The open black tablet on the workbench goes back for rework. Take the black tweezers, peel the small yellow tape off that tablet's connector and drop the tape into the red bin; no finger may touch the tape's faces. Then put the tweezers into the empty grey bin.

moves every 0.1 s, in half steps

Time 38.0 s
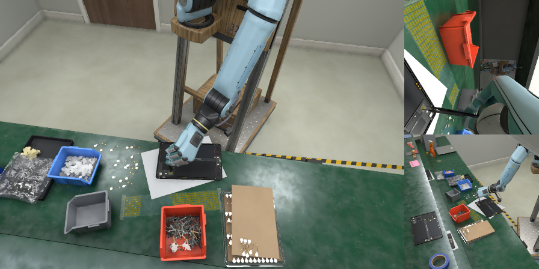C553 R479664348425566498497493400000t515540624i516554625m507544567r490541560l479540555e543545412

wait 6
Rt502507498i501493498m500500499r500500499l500501499
Rt502508498r500501498
Rm500500498l500501498
Rr499501498
Rm500501498
hold
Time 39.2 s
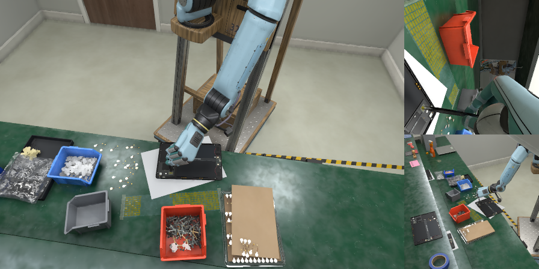C553 R479664348425566497497493400000t515541624i516554626m507544565r490542558l479541552e543545412

hold
Rt501508497i501491496r500500499l500500499
Rt502509497i502490496m500500499
hold
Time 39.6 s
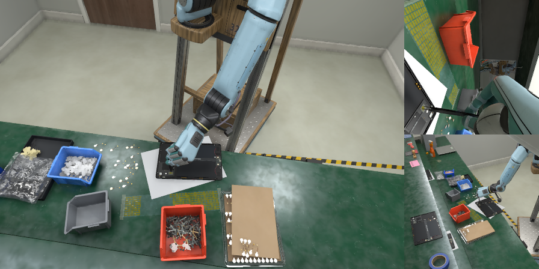C553 R479664348425566498497493400000t515540624i516554625m507545564r490542557l478541552e543545412

Rr500501499l500501499
Rt501509497i501491497m500500499
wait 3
Rt502510497i502490497
Rt502511496i502489496
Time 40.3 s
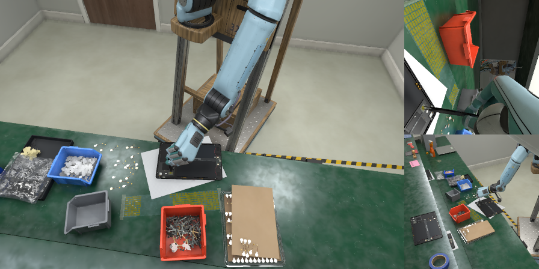C553 R479664348425566498497493400000t515541624i517554626m507545563r490543556l478542551e543545412

hold
hold
Rt502513495i502487494
Rt502514495i502486494
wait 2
Rt503516494i503484494
Rt503517493i503483493
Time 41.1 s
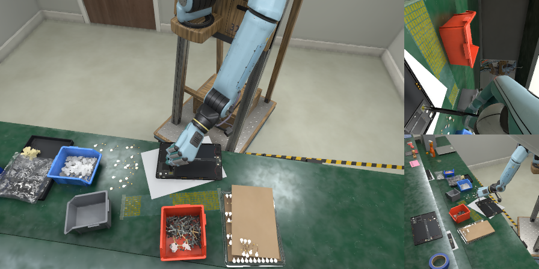C553 R479664348425566498497493400000t515541624i517554625m507545563r490543556l478542551e543545412

hold
hold
hold
Rt502515495i503484494
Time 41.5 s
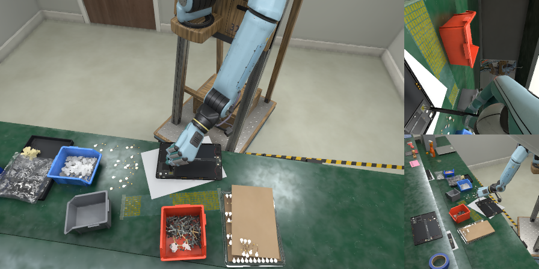C553 R479664348425566497497493400000t515541624i516553625m507545563r490543556l478542551e543545412

R498496502t502512496i502487495
Rt502509497i502489496
R500494502t502508497i501491496
Rt501507498i501493497
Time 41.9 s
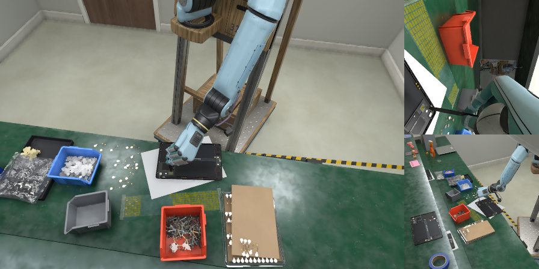C553 R479663348425567498497493400000t516540624i517553625m507545563r490543556l478542551e543544412

R500494502t501507498
Rt501506498i501494498m500500501r500500501l501499501
Ri501494498r500499501
Rt501506498m500499502l501499502
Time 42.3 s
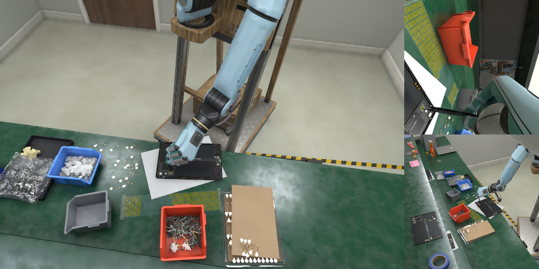C553 R479663348425566498497493400000t516540624i517554625m507545564r490542557l478541552e543544412

Rr500499501
Ri501495498m500499502r500500501
Rr500500501
Rt501505499r500500501l500500501
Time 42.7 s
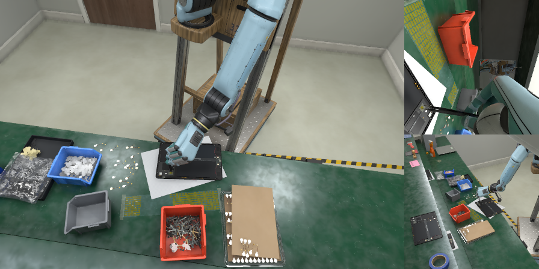C553 R479663348425566498497493400000t516540624i517554625m507544566r490542558l479541553e543544412

Rt500504499i500495499m500500501
Ri500496499m500500502r500499502l500499502
Rt500503499
Rt501503499m499500502r500499502
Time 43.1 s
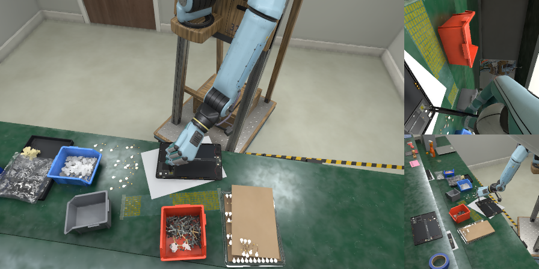C553 R479663348425566498497493400000t515539625i516554626m507544568r490541560l478540555e543544412

Rm499500502l501500501
Ri501497499r500500501l501500501
Rr500500501
Ri500497499m500500501r500500501l500500501
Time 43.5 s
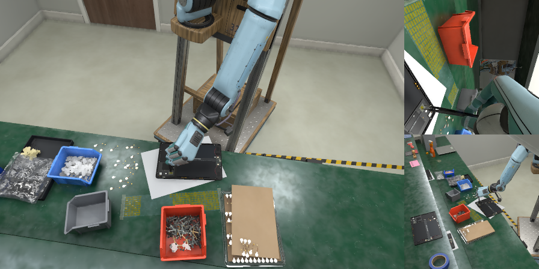C553 R479663348425566498497493400000t516539625i517555626m506544569r490541562l479540556e543544412

Rt500503499
hold
Rt501505499i501496499
Rt501506498i501495498
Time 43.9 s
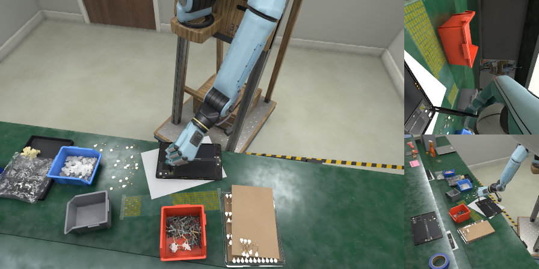C553 R479663348425566498497493400000t515540625i516555626m506544570r490541562l478540556e543544412

Ri501494498m500500499r500500499l501500499
Rm500500498r500500498
Rl500500498
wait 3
R499498504498498500500
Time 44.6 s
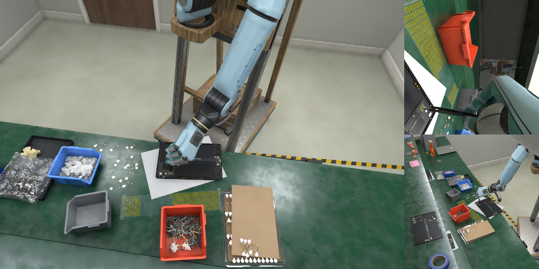C553 R479663348425566498497493400000t516540624i516554625m506544568r490541560l478540554e543544412

R499498506496496499500
R497498507496494499500
R497498507496494499500
R497500507496494501500
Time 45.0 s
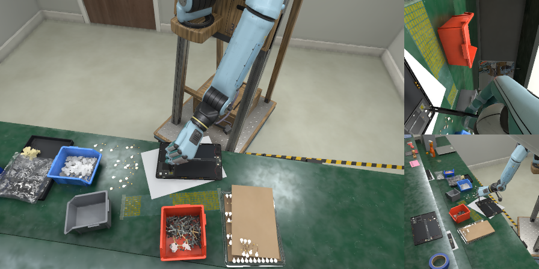C553 R479663348426567494500491400000t516540624i516554625m506544568r490541560l478540554e542543412

R499500506
hold
hold
hold
hold
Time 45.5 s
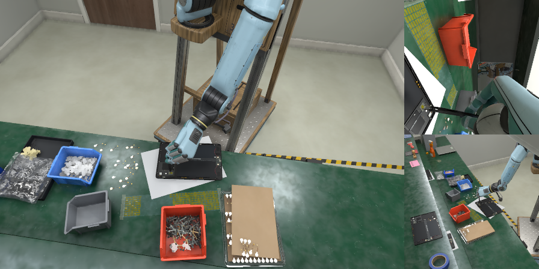C553 R479663349425566492501490401000t516540624i516554625m506544568r490541560l478540554e541543411

hold
hold
R500500502
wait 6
Rt500507498i501493498m500500498r500501499l501501499
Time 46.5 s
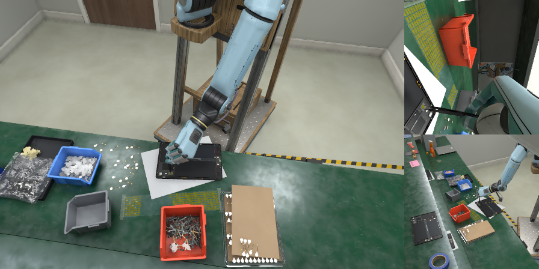C553 R479663349425566492501490401000t515540624i516554625m506544568r490541560l478540554e541544411

Ri501492498r500501498
Rt500508498m500500497l500501498
Rm500501498r500501498
Ri501493497
hold
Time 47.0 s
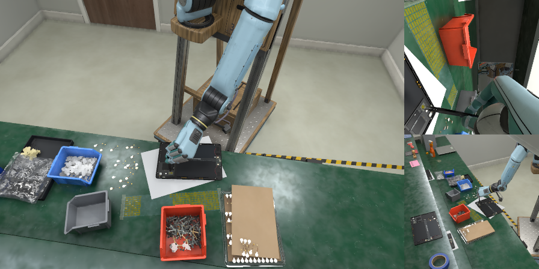C553 R479663349425566492501490401000t515540625i516554626m506545565r490542558l478541552e541544411

hold
Rt501509497i502491497m500500499
Rr499500499l500501499
Rm500500498
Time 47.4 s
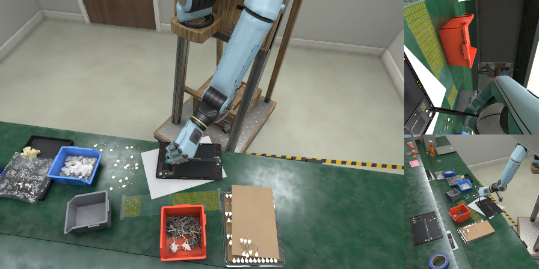C553 R479663349425566492501490401000t515540625i517554626m506545564r490542557l478541552e541544411

Rt501509497i501490496r500501498
Rr500501499
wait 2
Rt501511496i502489496
hold
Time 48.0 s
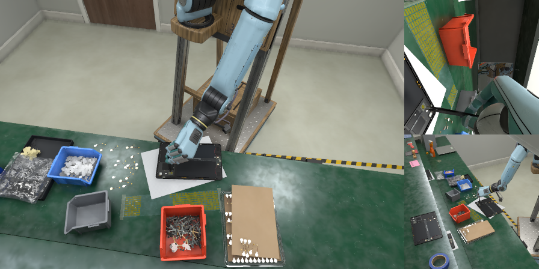C553 R479663349425566492501490401000t515540624i516554625m506545563r490543556l478542551e541544411

hold
Rt501513495i502486494
Rt502514495
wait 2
Rt502516494i503484494
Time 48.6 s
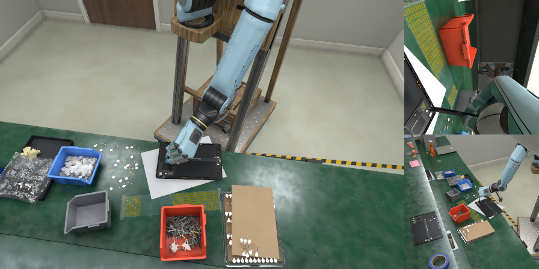C553 R479663349425566492501490401000t515541624i516553625m506545563r490543556l478542551e541544411

Rt502517493i503484493
Ri503483493
hold
hold
R498496502
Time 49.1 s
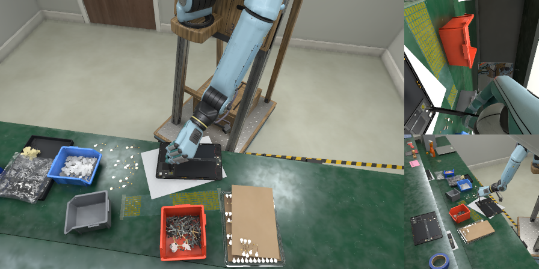C553 R479663349425566492501490401000t515541624i516553625m506545563r490543556l478542551e541544411

R498492502
R498486502
R500480502
R500474500e501482514
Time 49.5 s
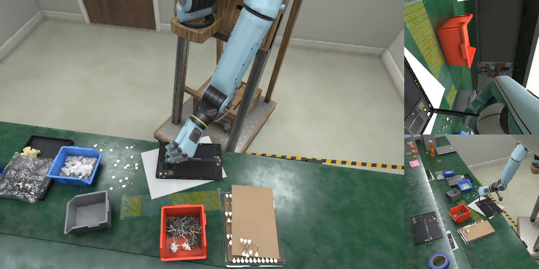C553 R479662349425566492501490401000t515541624i517553625m506545563r490543556l478542551e541542412

R500472500e501480516
R500478502e500484512
Re502490508
hold
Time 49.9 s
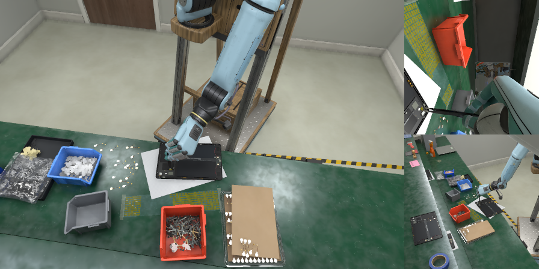C553 R479659349426566492501490401000t515541624i517553625m506545563r490543556l478542551e541540414

hold
hold
R502482491500496500500
R504466481500492500500
R507440464500488498500
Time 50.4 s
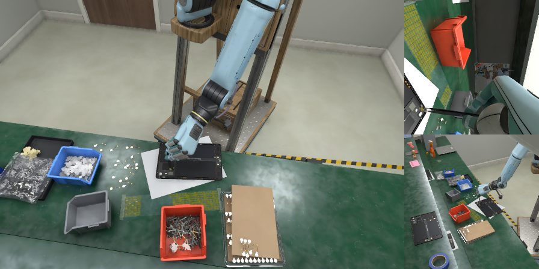C553 R479657348426566491503490401000t515541624i517553625m506545563r490543556l478542551e540538415

R510422449500482498500e473450530
R515412425498476498500e467448529
R520412408498472498500
R522428389498468498500
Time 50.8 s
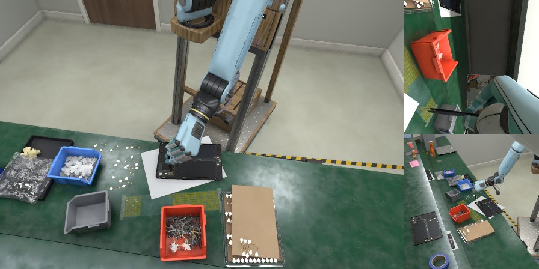C553 R481645336428567482514490402000t515541624i517553625m506545563r490543556l478542551e536531419

R525448374498466498500
R528470366498464500500e445514460
R529486361496462499500e439526449
R527498362496462499500e416534440
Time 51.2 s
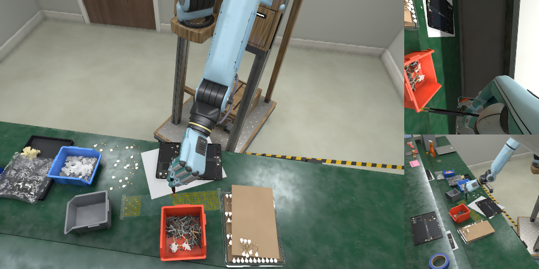C553 R485638315433567469533489406000t515541624i517553625m506545563r490543556l478542551e527531415

R526510368498464498500e393538434
R520532390498472498500e388548433
R516556417498478498500e395558434
R510578451e416564440
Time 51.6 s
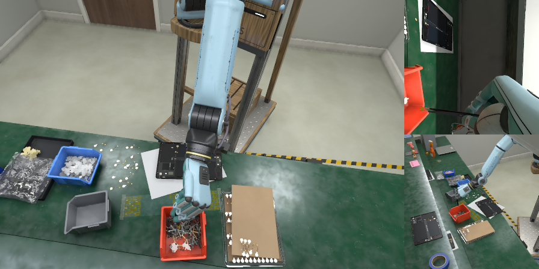C553 R489643296439567458548488413000t515541624i517553625m506545563r490543556l478542551e512538404

R505586476e441564449
R503578493e468556462
R500562500498498498500e484544473
R500538502
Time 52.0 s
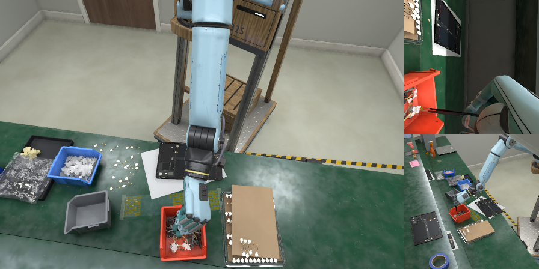C553 R490655292440567455550487414000t515541624i517553625m506545563r490543556l478542551e505547398

hold
R500506502
Rt503516494
hold
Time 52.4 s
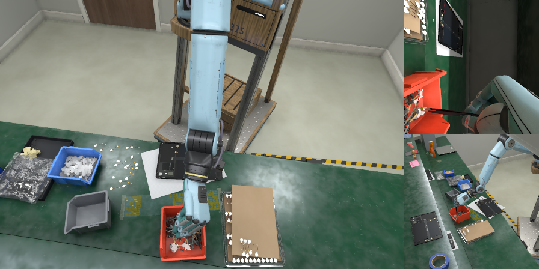C553 R490658292441567455550487415000t515541624i517553625m506545563r490543556l478542551e504549396

hold
hold
Rt502512496i502487495
Rt502509497i501490496
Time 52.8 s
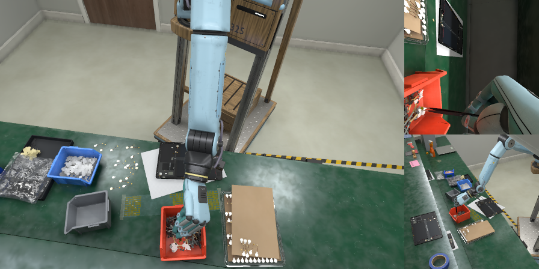C553 R490658292441567455551487415000t515541624i516553625m506545563r490543556l478542551e504549396

Rt502507498i501492497
Rt502506498i501494498
Rt502505498i501495498m500500501r500499501l501499501
Rt501505499m500499503r500499502l501499502
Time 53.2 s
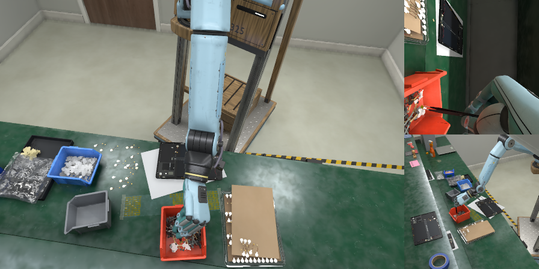C553 R490658292441567455551487415000t516540624i516554625m506545563r490543557l478541552e504549396

Rt501504499i501496499r500499503
Rm500499503r500499503l501499502
Ri500496499m500500503l500499502
Ri500496499r500499502
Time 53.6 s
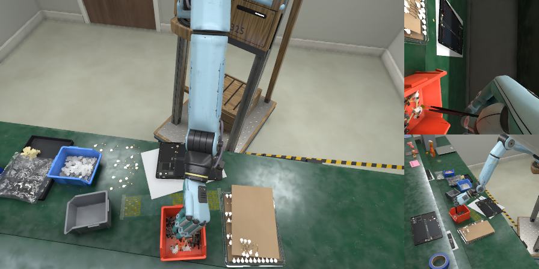C553 R490658292441567455551487415000t516539625i516554626m506544567r490541560l478540554e504549396

Rt500504499m500500502l500500502
Rm500500502
Rt500503499r500500501l501500501
Ri501497499
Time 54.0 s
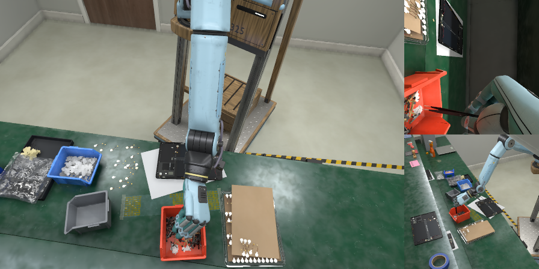C553 R490658292441567455551487415000t515539625i516554626m506544570r490541561l479540556e504549396

hold
Rr500500501
Ri500497499
Rl500500501
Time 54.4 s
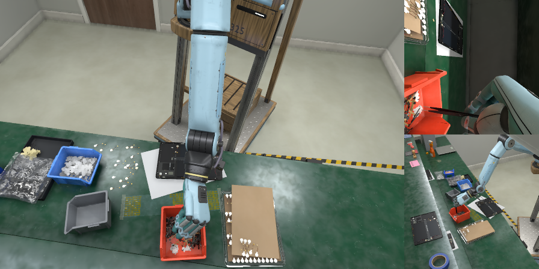C553 R490658292441567455551487415000t515539625i516554626m506544570r490541562l479540556e504549396

hold
hold
hold
hold
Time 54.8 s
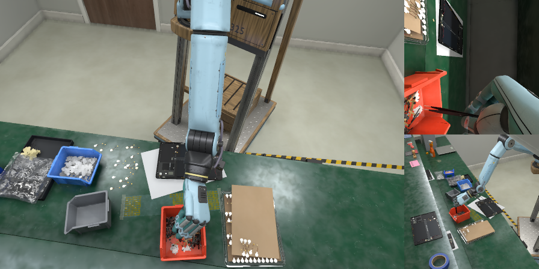C553 R490658292441567455551487415000t515539625i516554626m506544570r490541563l478540557e504549396

hold
hold
hold
hold
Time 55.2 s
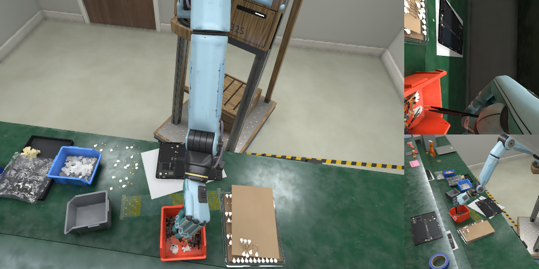C553 R490658292441567455551487415000t515539625i516554626m506544570r490541563l478540557e504549396

hold
hold
hold
hold
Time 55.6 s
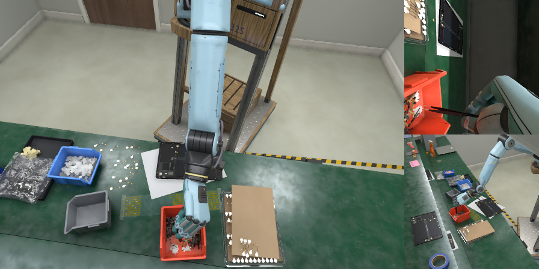C553 R490658292441567455551487415000t515539625i516554626m506544570r490541563l478540557e504549396

hold
hold
hold
hold
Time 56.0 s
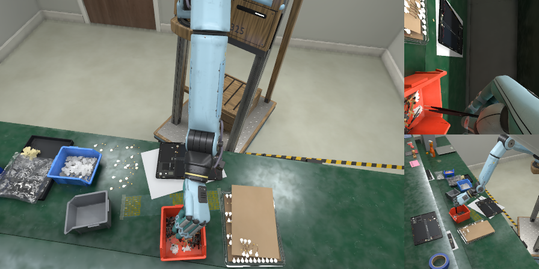C553 R490658292441567455551487415000t515539625i516554626m506544570r490541563l478540557e504549396

hold
hold
R500480502500502500500t501504499i501496499
R500462502500506500500l501500499
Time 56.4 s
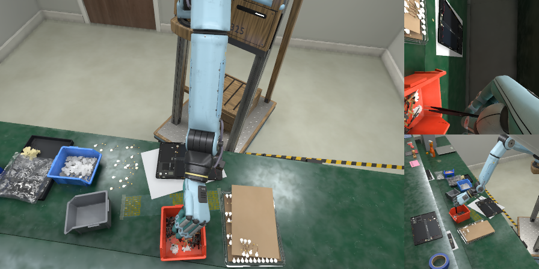C553 R490657292441567455550487414000t515539625i516554626m506544570r490541563l478540557e505549397

R500434502500510500500r500500499
R496412503500514498500
R475402505502524498500i500496498e543446540
R447404511502532498500e553454540
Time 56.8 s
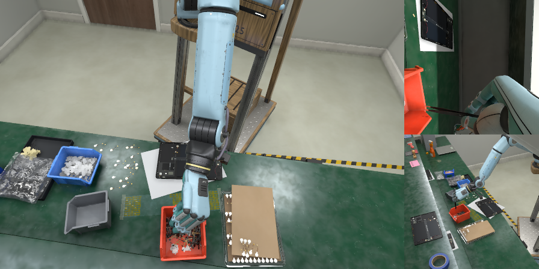C553 R487644293437567461542487410000t515539625i516554626m506544570r490541562l479540556e508542401

R414430518502542498500
R388460523501546496500
R373482526501550496500
R365494528501550496500e530528488
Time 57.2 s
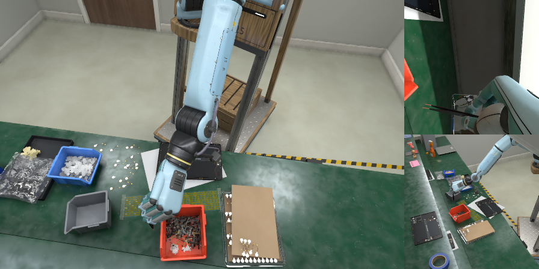C553 R469638297431569478518487402000t515539625i516554625m506544570r490541562l479540556e514539404

R365498528502550498500e527536482
R365498528502550498500e514540477
R363500528502550498500e480534473
R365504528501550496500
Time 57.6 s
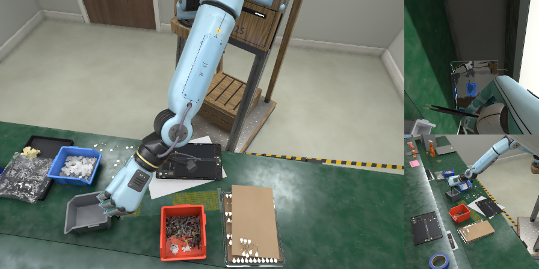C553 R448638302429570498490488401000t515539625i516554625m506544570r490541562l479540556e516545401

R373522526501546496500
R389544525501542496500
R428572517502530498500
R463590510
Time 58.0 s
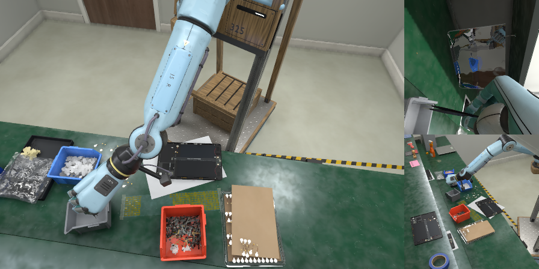C553 R431646306432572514469489405000t515539625i516554625m506544570r490541562l479540556e506551396

R493606504500508500500
R500606502498504498500
R487584505494502483500
R463558510489500468500
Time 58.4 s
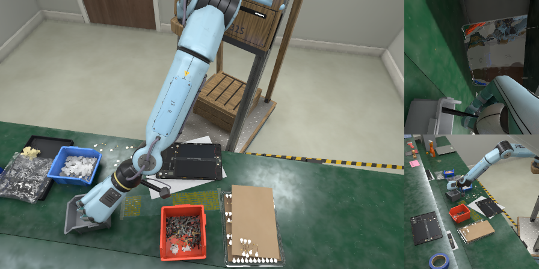C553 R430662306436575514467489406000t515539625i516554625m506544570r490541562l479540556e507563390

R444536516484500454500
R437530519483500448500
R437530523483500448500e495542485
R441538522483500448500e500558482
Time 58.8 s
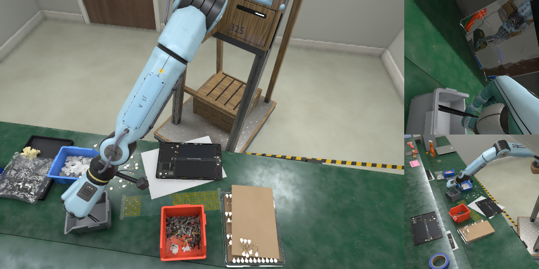C553 R421669308458591507464490407000t515539625i516554625m506544570r490541562l479540556e499564389

R451536518484500454500
R460524512486500464500
R471516510491500475500
hold
